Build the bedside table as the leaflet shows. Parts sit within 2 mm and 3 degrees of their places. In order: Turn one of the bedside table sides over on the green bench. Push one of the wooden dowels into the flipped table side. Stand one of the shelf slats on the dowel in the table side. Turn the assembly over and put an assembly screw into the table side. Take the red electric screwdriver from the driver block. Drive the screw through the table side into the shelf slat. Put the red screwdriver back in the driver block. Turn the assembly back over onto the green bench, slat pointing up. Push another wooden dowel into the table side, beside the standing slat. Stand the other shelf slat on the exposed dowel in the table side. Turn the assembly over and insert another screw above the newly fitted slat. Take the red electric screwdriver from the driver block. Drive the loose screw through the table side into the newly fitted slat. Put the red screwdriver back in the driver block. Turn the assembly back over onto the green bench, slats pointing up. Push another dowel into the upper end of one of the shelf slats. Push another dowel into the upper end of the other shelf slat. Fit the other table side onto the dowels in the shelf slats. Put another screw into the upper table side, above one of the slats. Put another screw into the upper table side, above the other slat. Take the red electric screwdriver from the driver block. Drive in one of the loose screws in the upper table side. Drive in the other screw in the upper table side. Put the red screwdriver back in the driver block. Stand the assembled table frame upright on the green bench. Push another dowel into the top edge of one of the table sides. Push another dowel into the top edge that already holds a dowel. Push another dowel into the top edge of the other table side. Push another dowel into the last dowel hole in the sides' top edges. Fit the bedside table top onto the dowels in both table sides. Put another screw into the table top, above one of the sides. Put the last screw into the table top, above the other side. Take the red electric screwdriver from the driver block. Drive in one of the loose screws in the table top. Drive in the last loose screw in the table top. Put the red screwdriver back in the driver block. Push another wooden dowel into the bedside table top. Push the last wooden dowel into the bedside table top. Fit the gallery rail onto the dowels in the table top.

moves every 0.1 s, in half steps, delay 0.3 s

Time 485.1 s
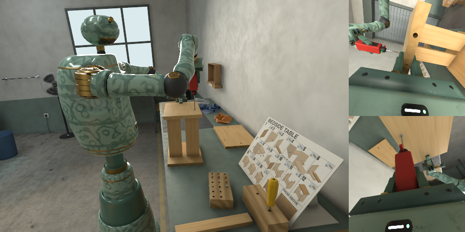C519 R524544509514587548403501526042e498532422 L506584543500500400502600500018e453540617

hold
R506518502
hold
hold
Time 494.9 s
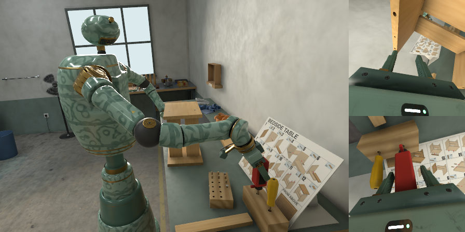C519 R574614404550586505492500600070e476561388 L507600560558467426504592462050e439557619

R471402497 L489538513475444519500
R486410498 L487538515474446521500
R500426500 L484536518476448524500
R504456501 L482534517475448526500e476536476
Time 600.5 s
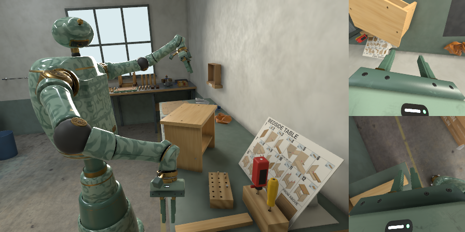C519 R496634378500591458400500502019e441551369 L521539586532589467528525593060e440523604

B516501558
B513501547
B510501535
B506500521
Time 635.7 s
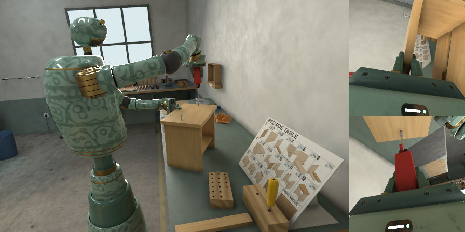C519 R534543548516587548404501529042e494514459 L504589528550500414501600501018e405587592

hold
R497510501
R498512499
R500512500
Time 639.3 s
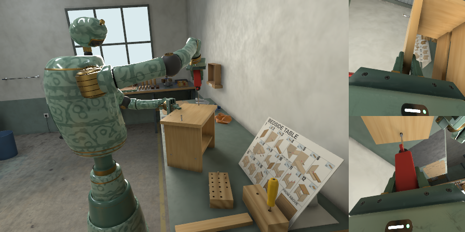C519 R534547548515587548404501528042e495517459 L504589528550500414501600501018e405587592

R501516503
R499516502
hold
R501516503
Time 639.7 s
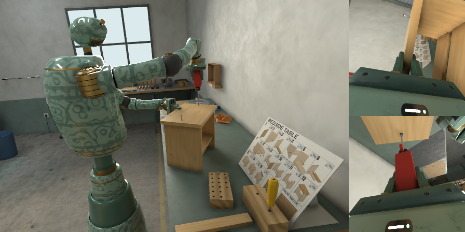C519 R534547548515587548404501528042e495517459 L504589528550500414501600501018e405587592

hold
hold
hold
hold
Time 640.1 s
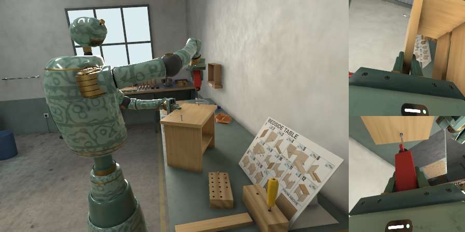C519 R534547548515587548404501527042e495517459 L504589528550500414501600501018e405587592

hold
R500512500
R500512500
hold
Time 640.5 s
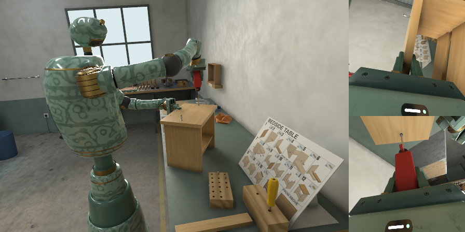C519 R534548548515587547404501527042e495518459 L504589528550500414501600501018e405587592

R501514503
hold
R499514502
R499516502
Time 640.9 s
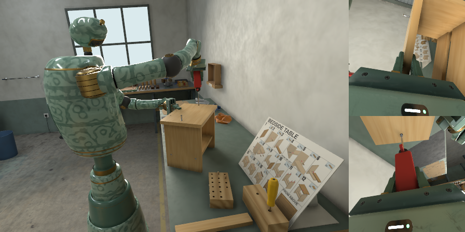C519 R534548548515587548404501527042e495518459 L504589528550500414501600501018e405587592

hold
R501516503
R501516503
R501516503
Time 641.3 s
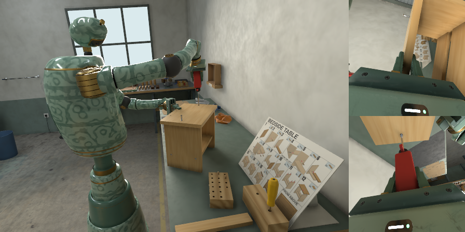C519 R533549548515587548404502527042e495518459 L504589528550500414501600501018e405587592

R502518501
hold
R501518503
R501518503
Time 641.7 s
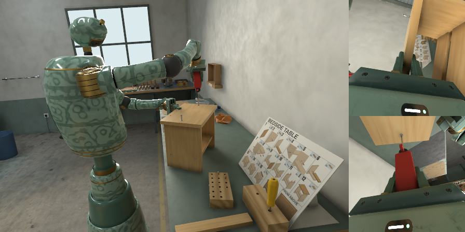C519 R533549548515587548404501527042e495518459 L504589528550500414501600501018e405587592

hold
hold
hold
hold
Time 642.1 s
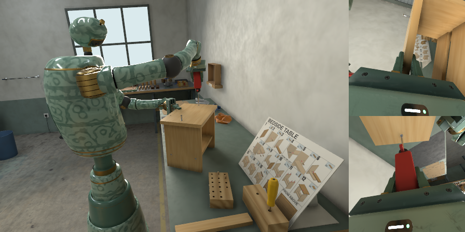C519 R533549548515587548404502526042e495519459 L504589528550500414501600501018e405587592

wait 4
R502506501
R501498498501508503500
R501496498501502503500
R498494499499496502500
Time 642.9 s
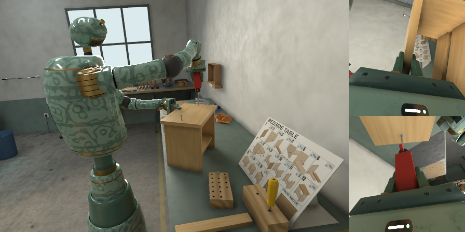C519 R533549548514587548404501526042e495519459 L504589528551500414501600501018e405587592

hold
R496490499500498500500
R496486499
R498482499
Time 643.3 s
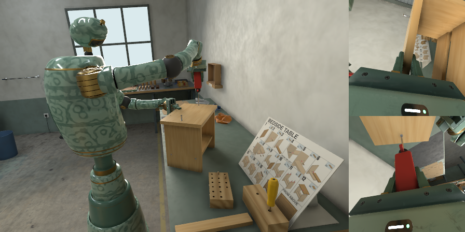C519 R534549548513587548403500525042e495519459 L504589528550500414501600501018e405587592

R498486499
hold
hold
hold
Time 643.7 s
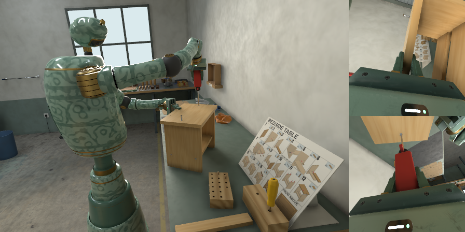C519 R533547548512587548403500524042e495517459 L504589528550500414501600501018e405587592

hold
hold
R498498499
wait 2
R495476490500498500500
R488458477500496500500
R476462444499488502500
R460480412499482504500e516496400
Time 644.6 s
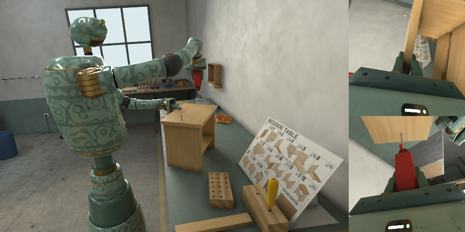C519 R533545547512587548403500523042e495517459 L504589528550500414501600501018e405587592

R455488396500480506500
R452490393501480504500
R449492394499480504500
R449492396499482502500
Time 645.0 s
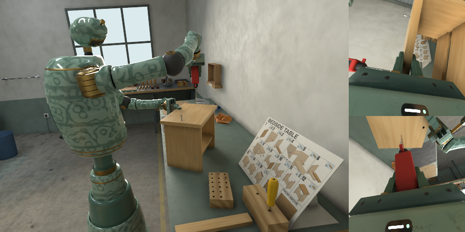C519 R526540531505587550401499513042e498515441 L504589528550500414501600501018e405587592

R450492398499484502500
R448492398500486500500
R449492396498488499500
R450492398498488499500
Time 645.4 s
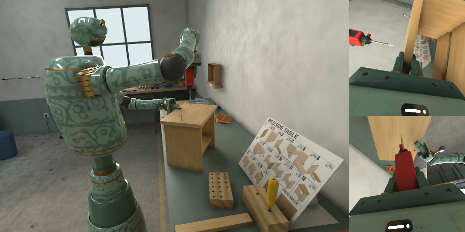C519 R516538509498586550400498500042e496518418 L504589528550500414501600501018e405587592

R455492415500490500500
R464496434500494500500
R480498464500496500500
hold
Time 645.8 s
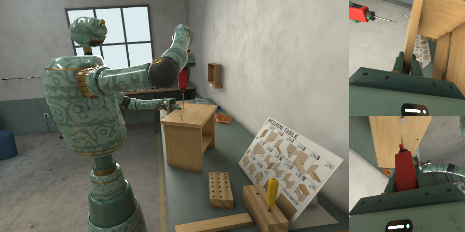C519 R506537488496586550400499492042e488519398 L504589528550500414501600501018e405587592

R498498499
hold
hold
hold
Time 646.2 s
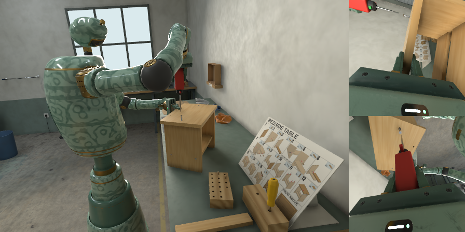C519 R503537484495586550400499491042e486519394 L504589528550500414501600501018e405587592

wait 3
R501510496
R504522493
R504518495
R499510502
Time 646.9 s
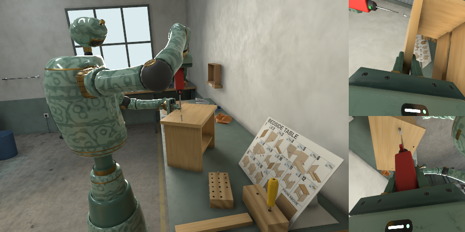C519 R503538483495587550400500491042e485520393 L504589528550500414501600501018e405587592

R498506506
R499506504
R497510501
R498512499
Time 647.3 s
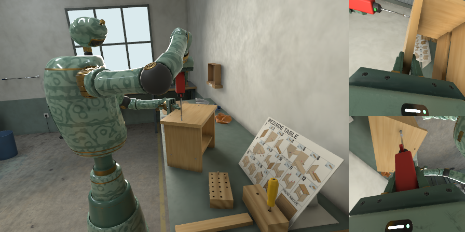C519 R504541483495586550400500491042e485521393 L504589528550500414501600501018e405587592

R498512499
hold
R499510502
R499510502
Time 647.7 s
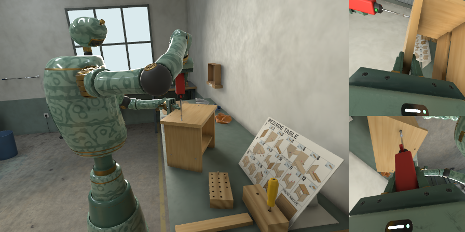C519 R504542484495586550400500490042e485522393 L504589528550500414501600501018e405587592

R500510500
R500510500
R499510502
R499510502
